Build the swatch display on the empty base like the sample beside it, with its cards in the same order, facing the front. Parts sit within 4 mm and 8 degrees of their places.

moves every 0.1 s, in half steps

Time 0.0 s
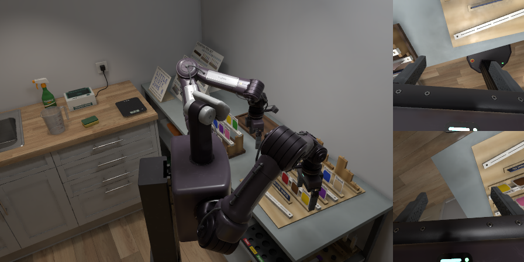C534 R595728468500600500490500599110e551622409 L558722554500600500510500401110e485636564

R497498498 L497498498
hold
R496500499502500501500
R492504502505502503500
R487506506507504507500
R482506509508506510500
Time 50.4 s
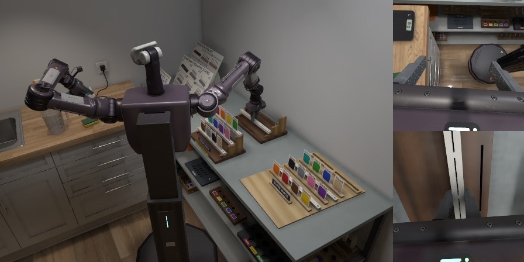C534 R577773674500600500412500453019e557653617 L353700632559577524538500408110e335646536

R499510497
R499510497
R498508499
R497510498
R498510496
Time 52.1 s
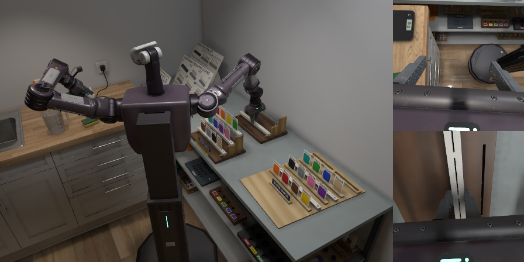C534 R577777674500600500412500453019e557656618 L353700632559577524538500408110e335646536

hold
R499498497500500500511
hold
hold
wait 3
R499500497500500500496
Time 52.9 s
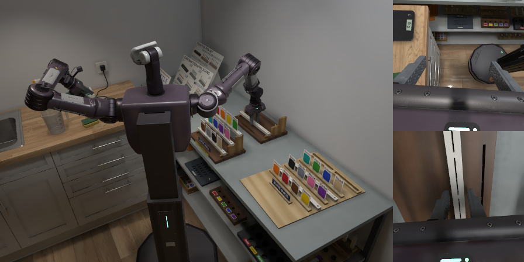C534 R577777674500600500412500453030e557656618 L353700632559577524538500408110e335646536

R501490496
R500472493
R508460469
R523460436
R532464413500502500500
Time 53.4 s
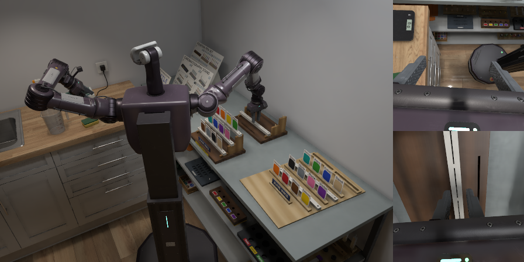C534 R580770668500600500412500453026e560650611 L353700632559577524538500408110e335646535

R534470402e519462428
R535474401e512462431
R535474403e507464432
R533474404500502500500e500466435
R532474401e492464440
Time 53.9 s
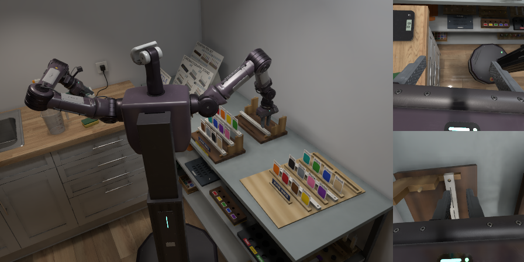C534 R589762641500600501411500454026e564639590 L353700632559577524538500408110e335645536

R530476400e486466445
R531478398498502499500e482468452
R530482397e481472456
R528486396e483476460
R525490397499502502500e484480463
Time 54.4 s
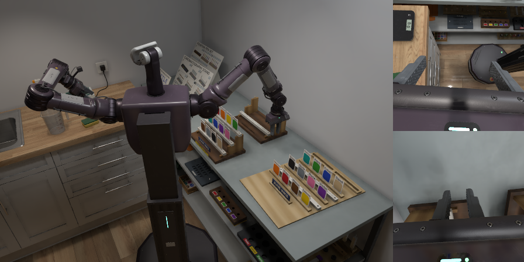C534 R598757613501600500411501455026e559631576 L353700631559577524538500408110e335646536

R525490397e483482467
R524494396e486486471
R522498395500502500500e490490472
R519500395
R519500395
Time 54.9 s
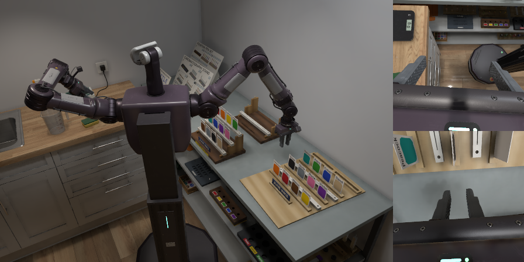C534 R604756584500600500410500457026e556627567 L353700631559577524538500408110e335645536

R519502395498502499500
R519504395
R519502395
R519502395500502500500
R519502395
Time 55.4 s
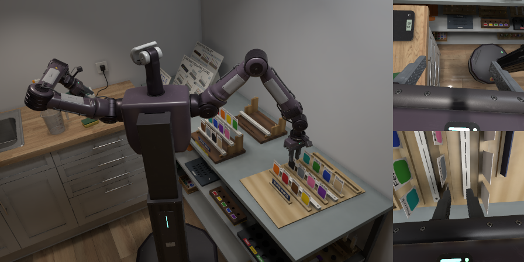C534 R609757555500600500409500458026e556629560 L353700631559577524538500408110e335645536

R518504397
R514510418
R508518452
R502518479
hold
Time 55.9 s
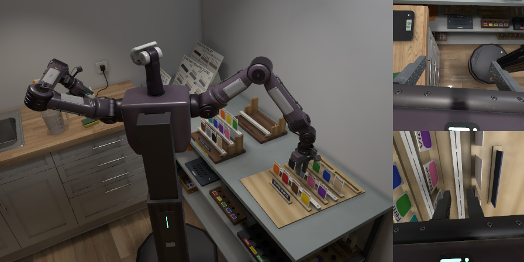C534 R613760537500600500409500458026e560634554 L353700631559577524538500408110e335645536

R501500498
R500498500
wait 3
R498498499
hold
hold
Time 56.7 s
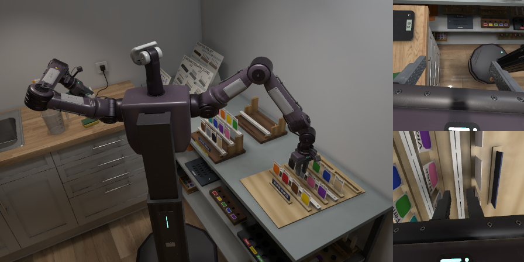C534 R613760537500600500409500458026e560634554 L353700631559577524538500408110e335645536

R498502499
R500514500
R500532500500502500500
R500554500
R500568500
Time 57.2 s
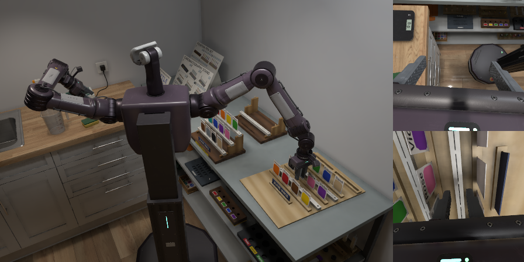C534 R613769537500600500409500459026e563639553 L353700631559577524538500408110e335645536

R500570500
R501562498
R498550499
R497534501
R498516499
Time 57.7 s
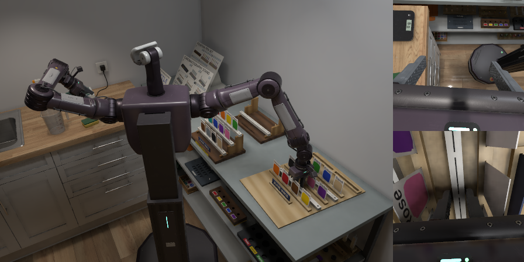C534 R613784538500600500409500459026e570650552 L353700631559577524538500408110e335645536

hold
hold
R499500502501500498474
hold
R498498499
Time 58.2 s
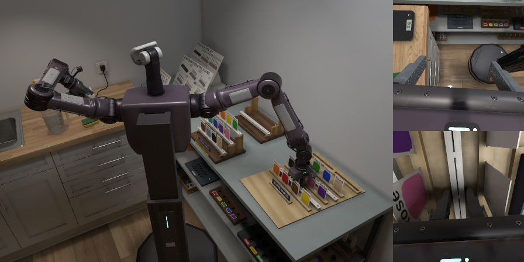C534 R613784538501600500409501459021e570651552 L353700631559577524538500408110e335645536

hold
hold
hold
R500496500
R500478500
R497454501
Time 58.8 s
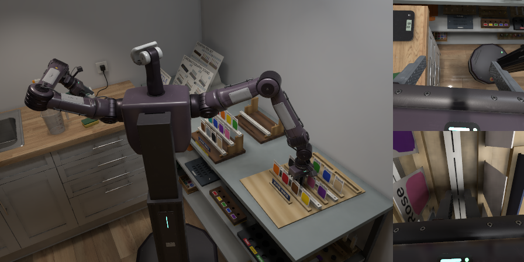C534 R613781538501600500409501459019e569649552 L353700631559577524538500408110e335645536

R496428507
R494412520e463436519
R490416544
R487432570
R485456588501498503500
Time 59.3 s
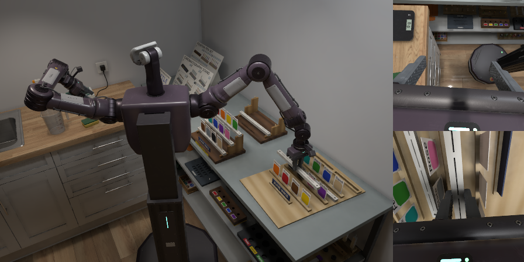C534 R610760550501600500409501459019e559633557 L353700631559577524538500408110e335645536

R485478595
R484490600500498500500
R484492600
R481494600
R481494600502498501500
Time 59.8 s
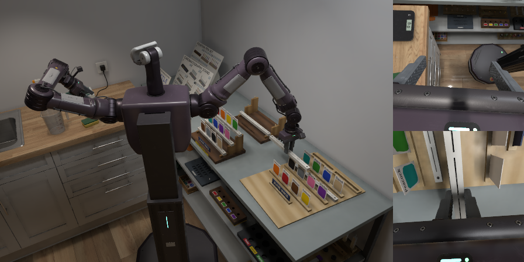C534 R605758578500600500409500458019e556628564 L353700632559577524538500408110e335645536

R481494600
R484494600
R484494600500498500500e507506533
R484492600e507508536
R482492599e511510534
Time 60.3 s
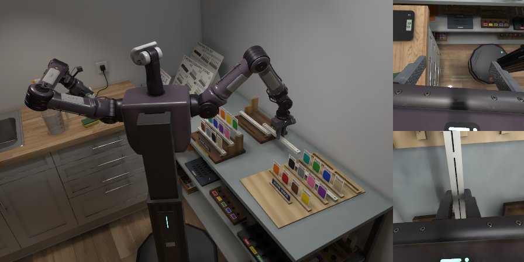C534 R601756607500600499410500456019e558630572 L353700632559577524538500408110e335646536

R481494600503498499500e513514535
R482494599
R482494599500498500500
R484492600
R482492599
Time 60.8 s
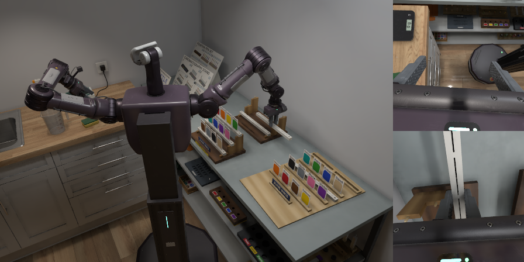C534 R596755635500600500411500455019e562635583 L353700632559577524538500408110e335646536

R481492600502498501500e500520562
R483492602
R481492600
R482492599501498498500
R484492600
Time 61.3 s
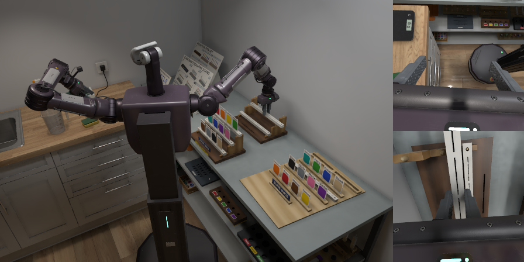C534 R591753664501600500411500454019e560641602 L353700632559577524538500408110e335646536

R483494597
R485508577502498501500
R489522553
R494530527
R499528509
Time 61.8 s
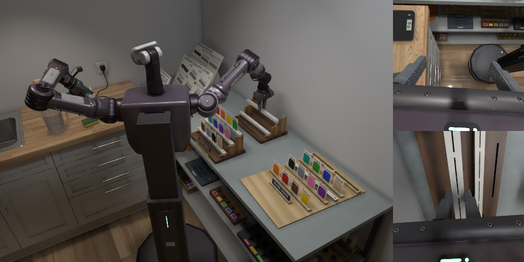C534 R588758680500600500412500453019e556650616 L353700632559577524538500408110e335646535

R500518500
hold
hold
hold
hold
hold
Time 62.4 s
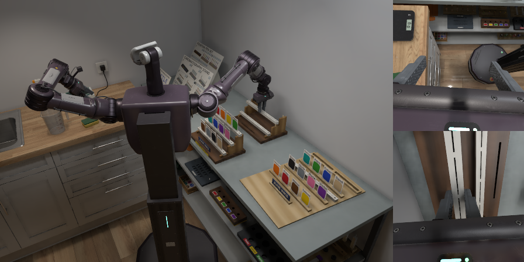C534 R588760680500600500412500453019e556652617 L353700632559577524538500408110e335646536

R501502498501500498500
R501506498
R499508497
R498508499
R499510497
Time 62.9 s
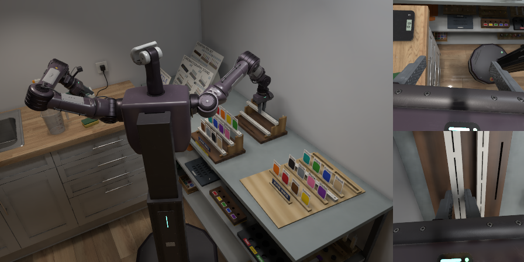C534 R588762680501600500412501453019e556653618 L353700632559577524538500408110e335646536

R499510497
R498510496
R498508496
R499508497
R499508497
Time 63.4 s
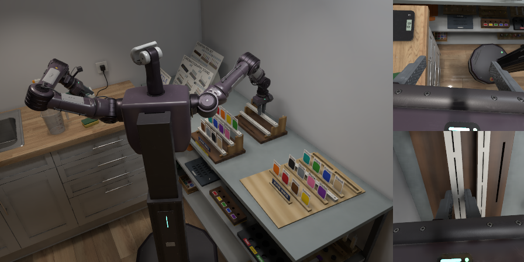C534 R588765680501600501412501453019e557654618 L353700632559577524538500408110e335646536

hold
R499502497
hold
hold
R501498498
hold
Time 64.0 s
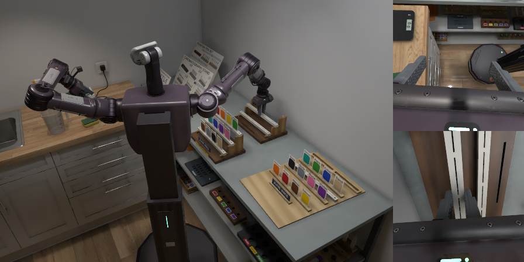C534 R588765680501600501412501453019e557655618 L353700632559577524538500408110e335646536

hold
hold
R499500497500500500511
hold
hold
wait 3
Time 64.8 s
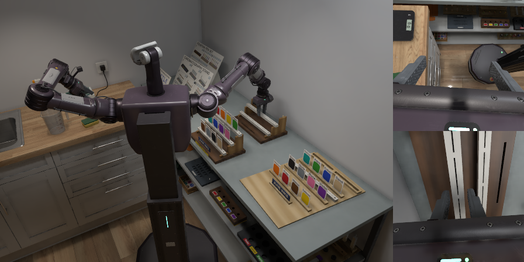C534 R588766680501600500412501453030e557655619 L353700632559577524538500408110e335646536

R499496497500500500496
R499484494
R499470490501500498500
R510468463
R524476427
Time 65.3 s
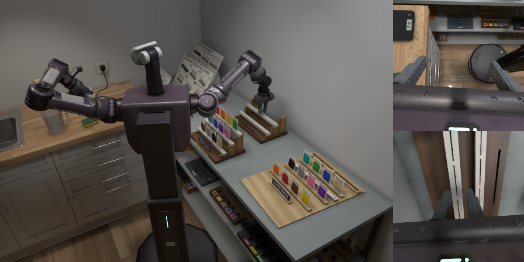C534 R590760675502600501412502453026e558651614 L353700632559577524538500408110e335646535

R533486404
R535492396499502502500
R536494395e520476434
R535494396e510474437
R533492400
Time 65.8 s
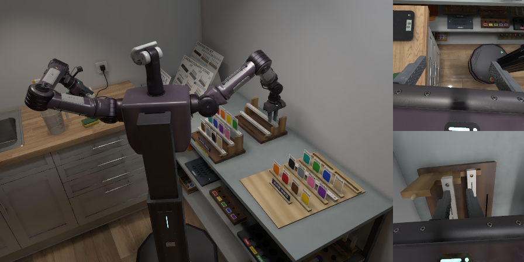C534 R600758647501600501411501454026e565643594 L353700631559577524538500408110e335646536

R533492397
R534494395
R536494395e494478455
R537492397500502500500e489478462
R534492398
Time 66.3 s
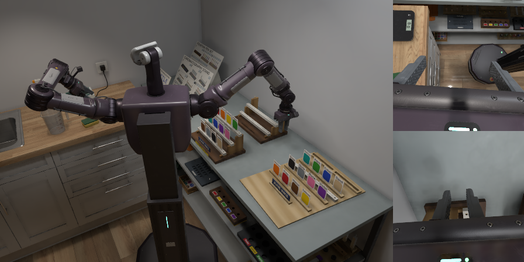C534 R610757618501600501411501454026e564637579 L353700631559577524538500408110e335646536

R535492396
R535494396
R535492396
R534492398498502499500
R534494398
